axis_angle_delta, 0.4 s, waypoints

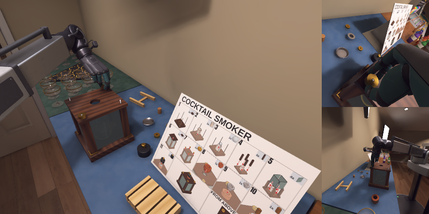R 671 213 1080, 1 0 -100, 5 -100 0, 20, tips 15 29 122, 24 64 123, 5 63 121, -8 28 65, -17 31 57. Base. Camera 251 -439 1457, 65 52 -56, 61 -79 -2

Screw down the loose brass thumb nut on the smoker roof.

position: -0.1 0.0 0.1; rotation: -0.09 0.23 -0.97 2.2; gripper: 0.5; thumb: 0.1 1.2 -0.4; index: -0.1 -0.7 -0.2; middle: 0.0 -0.3 -0.1; ring: 0.0 0.1 -0.2; little: 0.1 0.0 0.0
base: 0.0 0.0 0.0
